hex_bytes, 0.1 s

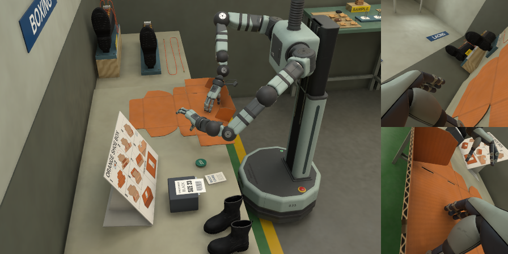R 111 1097 1709, -3 100 -2, -57 -3 -82, 81, tips 13 -10 103, 18 89 104, 3 90 104, -11 90 102. L -36 1010 1457, -48 71 51, 48 70 -53, 81, tips 12 11 103, 18 -88 105, 3 -90 105, -11 -90 103. Base. Camera 1890, -1 58 81, 100 1 0

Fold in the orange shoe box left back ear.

8008007FA7A079280600A7F78147FD80080080080080080080080080080284686280080080000F800800800800800800800800800800800800800800800
